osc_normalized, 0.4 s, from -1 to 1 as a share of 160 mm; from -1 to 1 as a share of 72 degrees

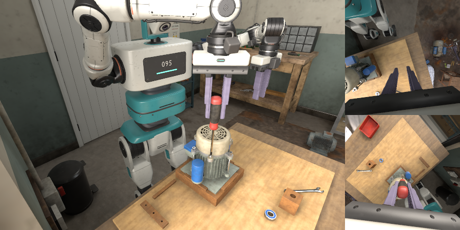R 484 -60 336, 0 0 -100, -67 -74 0, 29. L 400 289 269, 0 0 -100, 0 100 0, 30. Base. Camera 808 -420 597, -73 49 -49, 57 82 -2

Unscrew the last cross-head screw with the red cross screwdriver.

[-0.004, 0.001, -0.041, 0.000, 0.001, -0.165, 0.99, 0.000, 0.000, 0.000, 0.000, 0.000, 0.000, 0.54, 0.000, 0.000, 0.000]
